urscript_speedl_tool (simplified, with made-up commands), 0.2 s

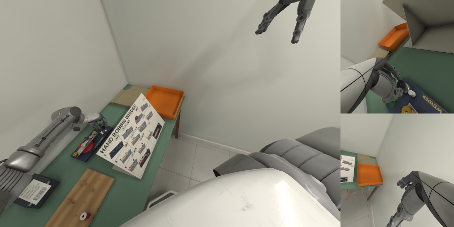R 375 120 475, 0 100 0, -45 0 90, 104, tips 9 -10 133, 25 112 135, 7 113 135, -11 113 131. L -480 667 453, -1 100 1, -64 0 -77, 9, tips 16 -37 133, 27 -70 136, 6 -54 132, -11 -47 60. Base. Camera 736, 0 76 65, 100 0 0

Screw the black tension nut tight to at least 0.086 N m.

right: speedl(in_tool([0.000, 0.000, 0.000, 0.00, 0.00, 0.00]), a=5)
right: rq_move(0)
right: set_thumb([0.000, 0.000, 0.000])
right: set_index([0.000, 0.000, 0.000])
right: set_middle([0.000, 0.000, 0.000])
right: set_ring([0.000, 0.000, 0.000])
left: speedl(in_tool([-0.002, 0.001, 0.000, -0.01, 0.02, 1.02]), a=5)
left: rq_move(255)
left: set_thumb([-0.005, 0.024, 0.011])
left: set_index([0.002, -0.016, 0.006])
left: set_middle([0.002, -0.017, 0.008])
left: set_ring([0.000, 0.000, 0.000])
set_base([0.000, 0.000, 0.00])
